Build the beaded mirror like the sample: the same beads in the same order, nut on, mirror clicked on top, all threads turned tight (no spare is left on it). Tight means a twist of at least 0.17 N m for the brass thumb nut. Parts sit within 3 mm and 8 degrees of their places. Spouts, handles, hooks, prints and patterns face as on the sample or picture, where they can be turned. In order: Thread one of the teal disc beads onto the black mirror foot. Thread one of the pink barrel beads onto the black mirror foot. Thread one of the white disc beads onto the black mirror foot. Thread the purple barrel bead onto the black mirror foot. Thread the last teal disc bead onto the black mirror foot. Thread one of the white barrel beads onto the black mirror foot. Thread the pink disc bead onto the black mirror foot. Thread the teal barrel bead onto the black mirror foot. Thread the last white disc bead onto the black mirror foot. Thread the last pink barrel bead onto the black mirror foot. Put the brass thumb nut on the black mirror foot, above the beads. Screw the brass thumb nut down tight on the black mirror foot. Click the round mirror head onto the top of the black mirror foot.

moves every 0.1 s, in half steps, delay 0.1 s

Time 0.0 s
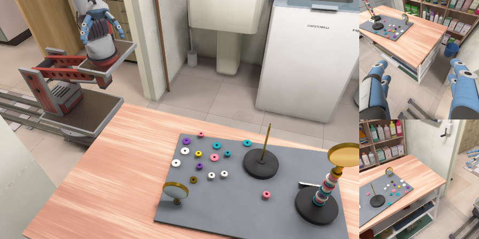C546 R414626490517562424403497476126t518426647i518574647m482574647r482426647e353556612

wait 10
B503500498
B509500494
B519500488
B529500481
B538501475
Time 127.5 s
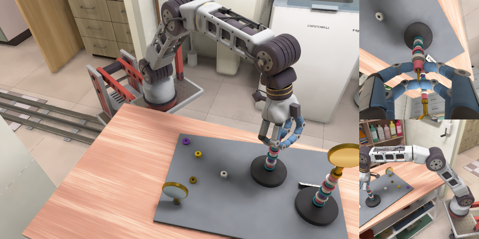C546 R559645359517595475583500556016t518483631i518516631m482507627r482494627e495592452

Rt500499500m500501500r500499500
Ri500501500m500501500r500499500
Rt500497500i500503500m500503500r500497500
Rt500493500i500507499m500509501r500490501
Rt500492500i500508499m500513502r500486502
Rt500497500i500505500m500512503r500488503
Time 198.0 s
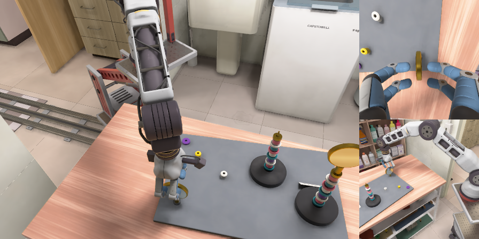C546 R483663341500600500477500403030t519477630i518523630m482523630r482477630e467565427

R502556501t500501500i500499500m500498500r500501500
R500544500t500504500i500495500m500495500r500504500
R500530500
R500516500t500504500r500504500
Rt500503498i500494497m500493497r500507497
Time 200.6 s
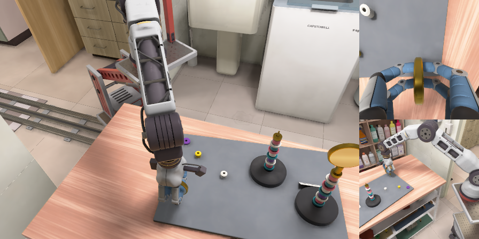C546 R485667342500600500477500403006t518489630i518511630m482511630r482488630e468565427

R567436520
R580434525
R585434526
R585432526
R584432528
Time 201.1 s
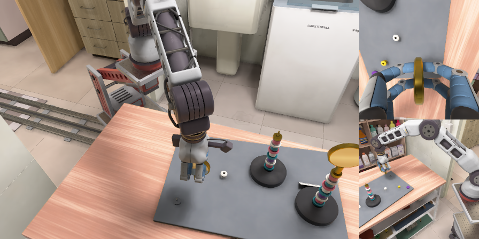C546 R504649348500600500477500403006t518489630i518511630m482511630r482488630e477558435

R584432528
R585432526
R585434526
R584434528501498498500
R586436529
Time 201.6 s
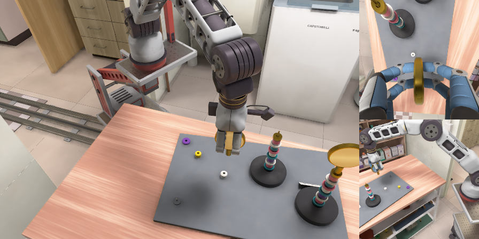C546 R526632355499600500477499403006t518489630i518511630m482511630r482488630e487555440

R587442527
R589460526
R585478526
R566492522
R543500514
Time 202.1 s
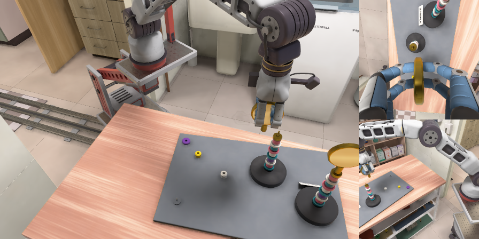C546 R548620363500600500478500403006t518489630i518511630m482511630r482488630e498560442

R520504505
R506502501
hold
hold
hold
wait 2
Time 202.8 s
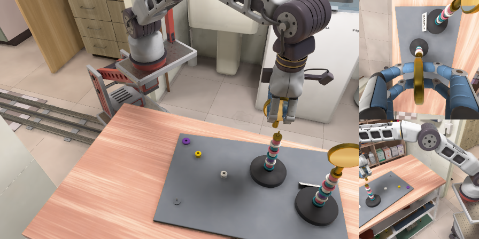C546 R552621364500600500478500403006t518489630i518511630m482511630r482488630e499561442

R507508497
R514518497
R514526497
R511522497
R505522499
R503520499
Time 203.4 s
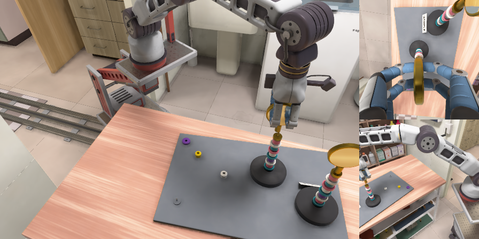C546 R554625363500600500478500403006t518489630i518511630m482511630r482488630e501564441

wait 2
R497504501
hold
R497506501
R497510501
R497518501
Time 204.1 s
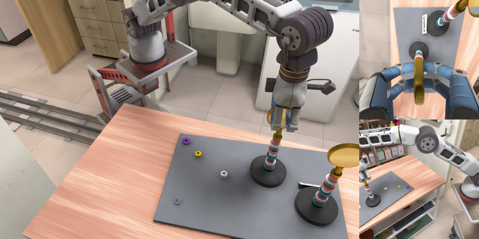C546 R555627363501600499478500403006t518489629i518511630m482511630r482488630e501564441

R497522501
R497528501
R497532501
R497530501
hold
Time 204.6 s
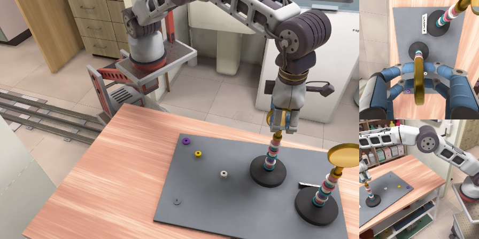C546 R555629363501600499478499403006t518489629i518511630m482511630r482488629e501564441

hold
R497522501
R497514501
R497504501
R497498501
R497496501
hold
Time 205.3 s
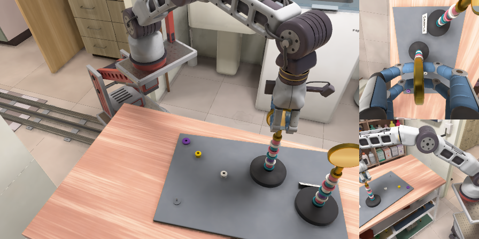C546 R555629363500600500478500403006t518488629i518511630m482511631r482488630e501564441

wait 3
R499498502t500509494i500484490m500483490r500517490
R500498500500500500500t499500500i500499500m500499500r500501500
R500486500t500499500i500500501m500500501r500500501
R500470500i500501500m500501500r500499500
R499444502t500499499
R499424502i500501499m500501499r500499499
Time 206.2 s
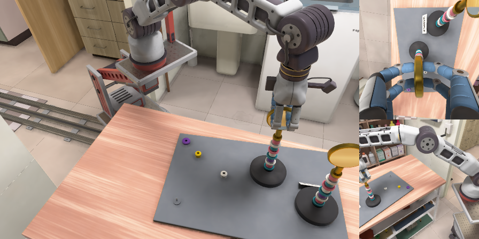C546 R555623363500600500478500403010t518486630i518513631m482513632r482486631e501564441

R500414500t500495500i500505499m500505499r500495499
R500418500t500492500i500509499m500510498r500491499
R500438500t500490502i500511500m500511500r500489500
R497460501t500492501i500509500m500509500
R498482499
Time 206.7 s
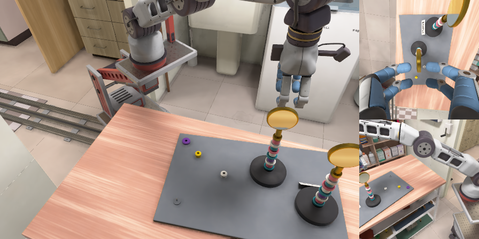C546 R555605363501600499477500403031t518476631i518523630m482523631r482476630e504572437

Ri500503500
Rr500499500
hold
hold
hold
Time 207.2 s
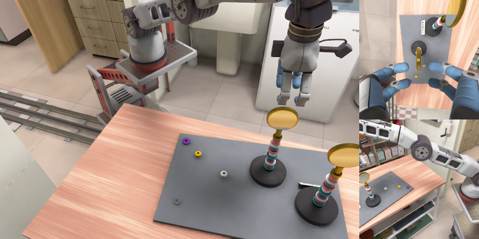C546 R555604363500600500477500403036t518474631i518526630m482526631r482474630e504576436

hold
hold
hold
hold
hold
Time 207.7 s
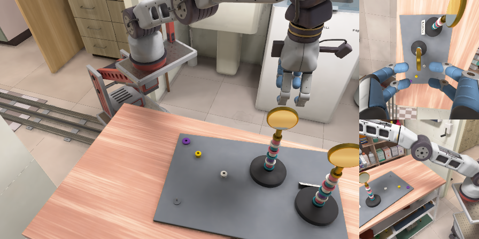C546 R555604363500600500477500403036t518474631i518526630m482526631r482474630e504576436

done
